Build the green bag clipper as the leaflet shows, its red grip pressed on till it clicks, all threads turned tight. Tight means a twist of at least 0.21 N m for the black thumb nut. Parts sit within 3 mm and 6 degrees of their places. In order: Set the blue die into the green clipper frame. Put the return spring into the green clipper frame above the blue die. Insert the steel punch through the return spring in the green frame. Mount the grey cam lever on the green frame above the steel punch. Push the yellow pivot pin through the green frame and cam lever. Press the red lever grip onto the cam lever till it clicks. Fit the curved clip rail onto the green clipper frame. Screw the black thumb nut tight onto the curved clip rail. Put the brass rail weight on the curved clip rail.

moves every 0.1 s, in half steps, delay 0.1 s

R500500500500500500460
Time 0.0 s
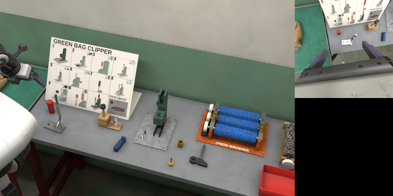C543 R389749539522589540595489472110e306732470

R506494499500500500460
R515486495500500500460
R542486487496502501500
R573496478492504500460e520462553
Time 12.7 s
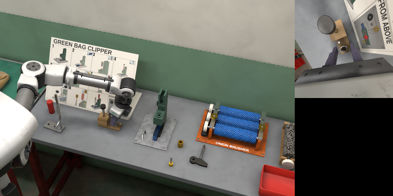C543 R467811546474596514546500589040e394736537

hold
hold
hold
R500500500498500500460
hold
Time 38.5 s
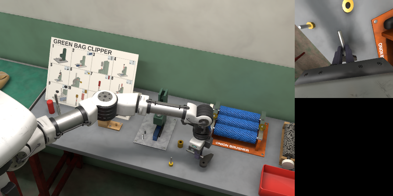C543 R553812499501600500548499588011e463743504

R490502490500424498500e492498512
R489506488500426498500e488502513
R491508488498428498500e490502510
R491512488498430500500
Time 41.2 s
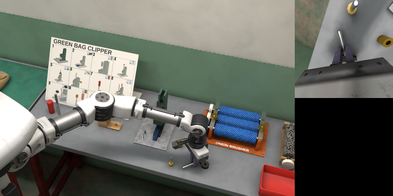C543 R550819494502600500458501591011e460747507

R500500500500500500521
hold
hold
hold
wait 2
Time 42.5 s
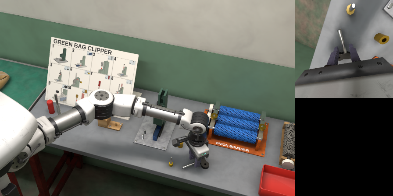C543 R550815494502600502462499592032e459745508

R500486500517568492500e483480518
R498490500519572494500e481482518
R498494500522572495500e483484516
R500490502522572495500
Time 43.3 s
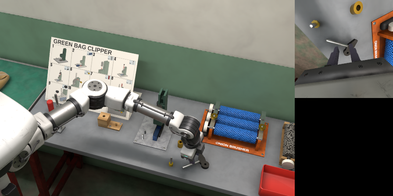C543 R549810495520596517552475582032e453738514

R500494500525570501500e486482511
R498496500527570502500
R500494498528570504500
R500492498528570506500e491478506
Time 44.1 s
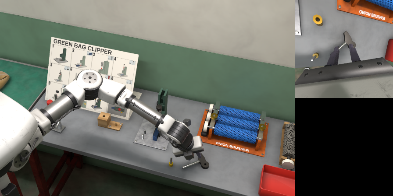C543 R549807494536590525593465492032e449730517

R500496498530568508500
R499498496533566509500e492476502
R498498498533566509500
R499496496533566509500e494472499
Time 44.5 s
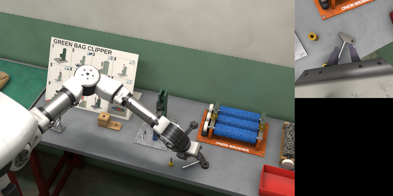C543 R549807494543587525579477443032e447725518

R500498500531562510500
R502502498524550507500
R502504500517534504500
R500504500509518502500
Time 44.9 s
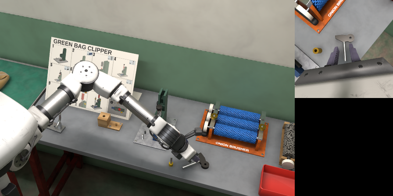C543 R548806494549584524549496413032e446721518

hold
hold
hold
R502512500
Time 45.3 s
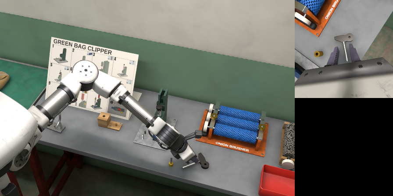C543 R548807494550584523542500409032e446720518

R502526502500498502500e511508494
R505540503
R507544505500498500500
R509542504500498500500
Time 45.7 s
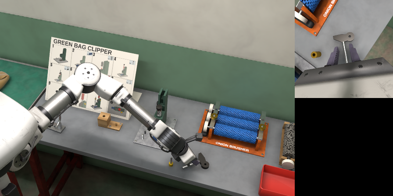C543 R549812494549584524543501410032e448722517

R509532504
hold
R500506502
hold
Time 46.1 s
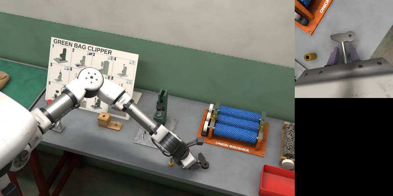C543 R550818494549584524543501410032e450727517

hold
R500500500500500500468
hold
hold
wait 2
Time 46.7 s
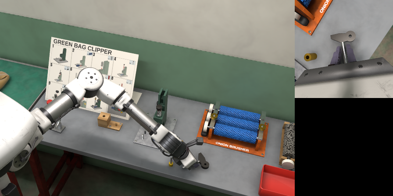C543 R550818495549584524543500410012e449727517

hold
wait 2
R500488500
R500472500
R502448500
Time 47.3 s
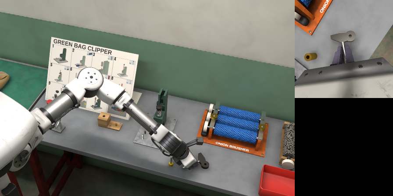C543 R550817495549584524543501410011e449727517

R500436500e490458500
R500440500e488460501
R500456500e492472500
R500478498e496486499
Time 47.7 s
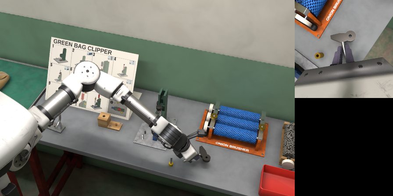C543 R550806495549584524543501410011e447720517

R500490500
hold
hold
R498486502498498498500
R497470505496494499500
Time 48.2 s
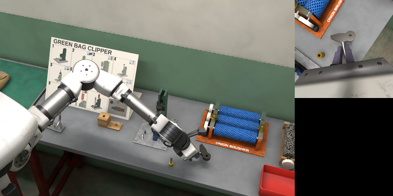C543 R550804495549584524543501410011e447718517

R489446515485480497500
R479428525474466495500
R469424537464452493500e448470525
R466428542459446492500e446476526
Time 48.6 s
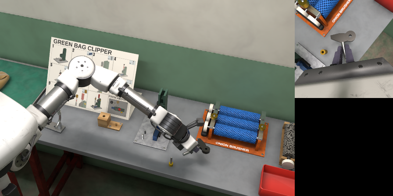C543 R548795497547586522554491417011e442715519

R467436544458444493500e444484526
R467440544456444493500e444488524
R467444544456442493500
R467448544456442493500
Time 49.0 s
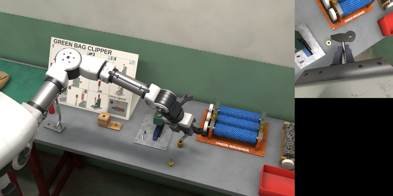C543 R542782506544589513580468449011e431711524

R467452544456444493500
R467452546456444493500e445502520
R467452546456444493500e446496516
R467452544454446494500e446502516
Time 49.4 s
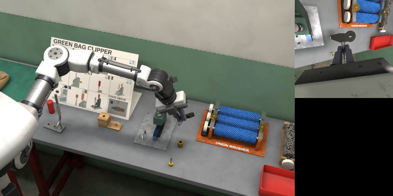C543 R535772515544590503590456495011e420712529

R467456544454446494500e446508516
R467456546454446494500e446508514
R469458546451446492500e447508511
R467458546451448492500
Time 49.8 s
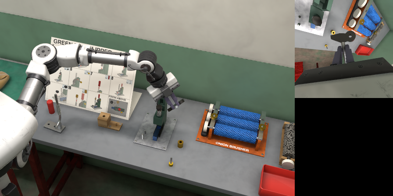C543 R529763524549587492581459543011e410712532

R467462548449450493500
R467466548449450493500
R469474548449452493500e451522509
R471482545451456492500e452520506
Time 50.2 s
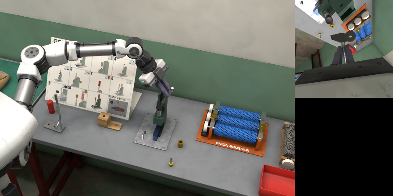C543 R523756533558580481556478580011e399716534

R477496536462466494500
R484508522475478497500
R493510508
R498504502
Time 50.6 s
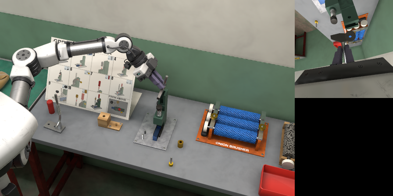C543 R518754541566572476534500594011e391720535

hold
hold
R500500500500500498500
R500502500
R500506500
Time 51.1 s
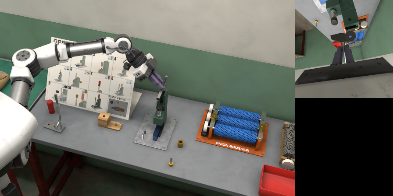C543 R518755541566571476533501594011e391721535

R500508500
R500510500
R500512500
R500510500
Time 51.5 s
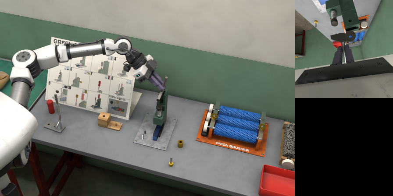C543 R518757541566571476533501594011e391722536

R500508500500498500500
R502504500
R504502499
R506500499
